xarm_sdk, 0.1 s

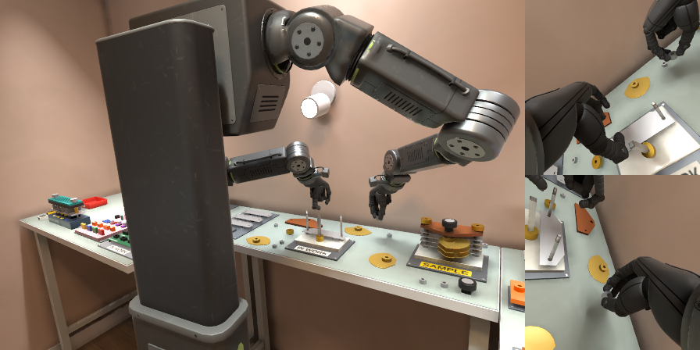R 447 -258 89, 0 -1 -100, 80 60 0, 7, tips 13 29 104, 20 49 105, 5 49 105, -8 36 47, -19 35 43. L 408 -100 112, 0 -6 -100, -99 13 -1, 29, tips 12 -11 91, 13 -67 92, 5 -37 62, -8 -33 55, -18 -33 50. Base. Camera -497 -403 425, 85 48 -20, 47 -88 -8
right.set_servo_cartesian([446.9, -258.1, 89.1, -179.7, 0.3, 127.1])
right.set_gripper_position(70)
right.move_thumb(13.0, 29.3, 103.9)
right.move_index(20.2, 48.5, 105.3)
right.move_middle(5.2, 48.7, 104.8)
right.move_ring(-8.3, 35.7, 47.2)
right.move_little(-18.5, 35.0, 42.8)
left.set_servo_cartesian([408.2, -99.6, 112.0, -179.7, -3.6, -97.3])
left.set_gripper_position(305)
left.move_thumb(12.5, -10.7, 90.9)
left.move_index(12.9, -67.5, 91.5)
left.move_middle(5.1, -36.9, 61.9)
left.move_ring(-8.5, -33.4, 55.3)
left.move_little(-18.0, -32.6, 50.1)
base.move(0.0, 0.0, 0.0)

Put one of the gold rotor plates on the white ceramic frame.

right.set_servo_cartesian([414.9, -195.4, 116.4, -179.9, 0.0, 127.1])
right.set_gripper_position(0)
right.move_thumb(14.4, 39.1, 100.9)
right.move_index(19.1, 41.4, 102.5)
right.move_middle(4.9, 45.7, 103.1)
right.move_ring(-8.4, 35.5, 47.4)
right.move_little(-18.0, 34.3, 43.5)
left.set_servo_cartesian([414.2, -37.3, 97.4, -179.9, -2.8, -97.3])
left.set_gripper_position(299)
left.move_thumb(12.5, -11.0, 90.9)
left.move_index(12.9, -67.0, 91.5)
left.move_middle(5.1, -36.9, 62.0)
left.move_ring(-8.6, -33.5, 54.8)
left.move_little(-17.9, -32.5, 50.2)
